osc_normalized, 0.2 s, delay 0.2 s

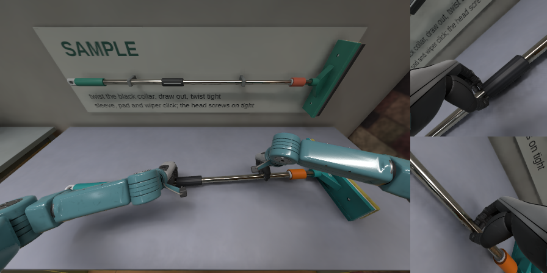R 476 -235 53, -23 -22 -95, 97 5 -25, 15, tips 13 33 123, 20 63 125, 5 64 125. L 458 124 41, 9 -6 -99, -100 -5 -8, 22, tips 13 -28 124, 21 -65 125, 4 -65 125. Base. Head 0 41. Camera 168 0 532, 75 0 -66, 0 -100 0

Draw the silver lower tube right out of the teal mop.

[0.000, 0.000, 0.000, 0.000, 0.000, 0.000, 1.00, 0.008, 0.004, -0.006, 0.000, 0.000, 0.000, 0.000, 0.000, 0.000, 0.000, 0.000, 0.000, 0.000, 0.000, 0.000, 0.11, 0.006, 0.075, -0.002, 0.001, -0.076, -0.002, -0.004, -0.075, -0.002, 0.000, 0.000, 0.000, 0.000, 0.000]
